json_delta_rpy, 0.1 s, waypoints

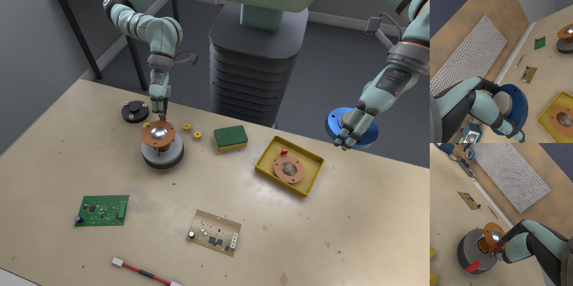R 488 -159 870, 23 3 -97, 96 14 23, 0, tips 13 31 105, 14 47 106, 5 38 53. L 514 260 1022, 1 -1 -100, -94 35 -2, 81, tips 13 9 104, 18 -89 104, 3 -87 106. Base. Camera 851 103 1353, -54 -17 -82, -32 95 2

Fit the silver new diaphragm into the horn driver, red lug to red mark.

{"right": {"position": {"x": 0.0, "y": 0.0, "z": -4.0}, "thumb": {"thumb_x": 0.8, "thumb_y": 10.2, "thumb_z": -3.7}, "index": {"index_x": 1.5, "index_y": -10.2, "index_z": -3.5}, "middle": {"middle_x": 0.0, "middle_y": 0.1, "middle_z": 0.0}}, "left": {"position": {"x": 0.1, "y": -0.1, "z": 0.0}, "rotation": {"roll": 0.2, "pitch": 0.1, "yaw": 0.1}, "grip": 0.87, "thumb": {"thumb_x": -0.5, "thumb_y": -34.2, "thumb_z": 2.0}, "index": {"index_x": -0.8, "index_y": 22.2, "index_z": 4.0}, "middle": {"middle_x": 0.6, "middle_y": 13.2, "middle_z": 0.6}}, "base": {"forward": 0.7, "left": 0.4, "turn_left": 0.0}}
